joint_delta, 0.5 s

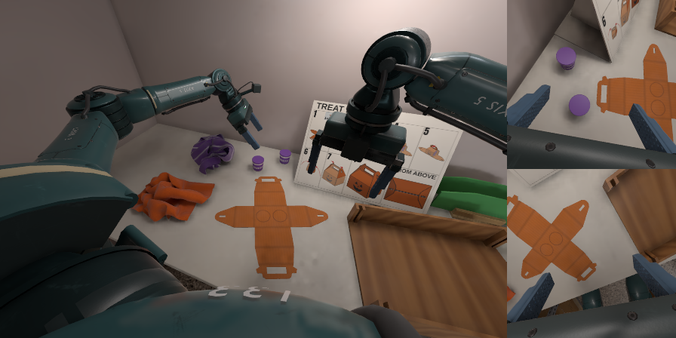R joints 96 6 -78 88 -84 103 -97, 415 43 249, 0 0 -100, 0 -100 0, 110. L joints 86 61 -85 73 -65 69 -56, 570 340 166, 25 -50 -83, -89 -45 0, 110. Torso joints 335. Base. Camera 99 46 510, 62 41 -67, 55 -84 0

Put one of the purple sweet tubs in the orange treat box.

R498500498501498498500500 L559450426455479486574500 T502 B500500500
